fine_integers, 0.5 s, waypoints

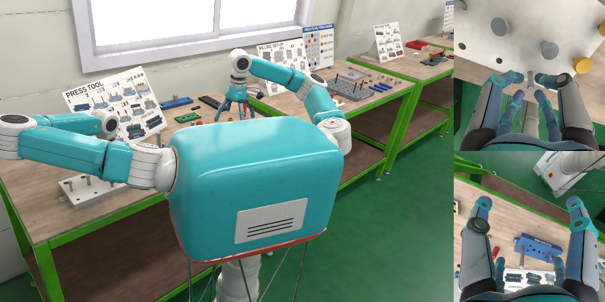R 404 -111 227, 0 0 -100, 0 100 0, 126, tips 0 -73 123, 72 0 123, 0 72 123, -72 0 123. L 362 351 66, 0 0 -100, 100 -1 0, 26, tips 0 20 123, 20 0 123, 0 -20 123, -20 0 123. Base. Camera -668 366 801, 78 -33 -53, -35 -93 7
40383,-11072,22701,0,-31398,4,12610,0,-7255,12322,7238,0,12328,0,7237,12328,-7238,0,12328,36227,35067,6562,22378,22047,-67,2592,0,1961,12295,1977,0,12293,0,-1972,12285,-1982,0,12289,0,0,0

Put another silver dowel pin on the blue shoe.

40451,-11087,22720,1,-31405,4,12610,0,-7253,12323,7235,0,12329,0,7235,12329,-7235,0,12329,36446,35011,6569,22504,21914,-47,2471,0,1765,12295,1783,0,12291,0,-1777,12284,-1797,0,12294,31,3,-1
